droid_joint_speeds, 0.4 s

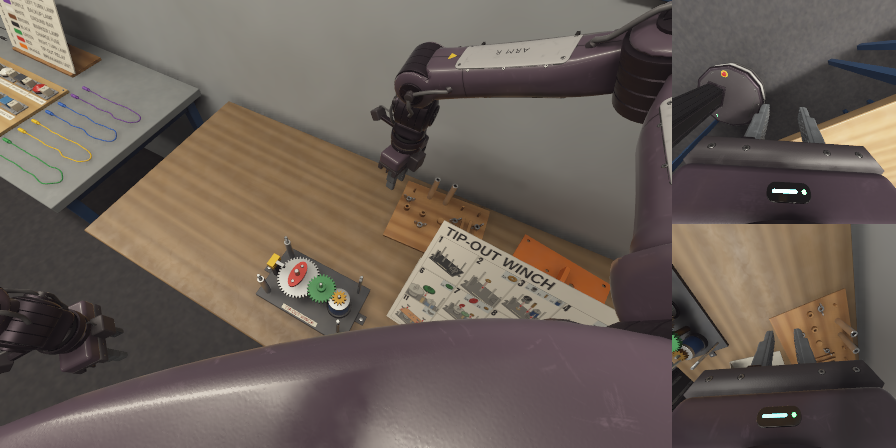R joints 99 34 -125 82 -61 12 102, 544 -233 1038, 0 0 -100, 59 -81 0, 28. L joints 93 93 -131 114 -54 -15 -145, 287 418 961, 0 0 -100, 95 32 0, 41. Torso joints 920. Base. Head -10 60. Camera 121 -10 1614, 49 -9 -87, -17 -98 0

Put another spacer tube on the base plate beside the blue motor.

[-0.17, 0.19, 0.00, -0.66, -0.02, 0.18, -1.21, 0.72, -0.01, -0.01, -0.01, -0.01, 0.02, 0.00, 0.00, 0.62, 0.004, 0.000, 0.000, 0.000, 0.00, 0.00]
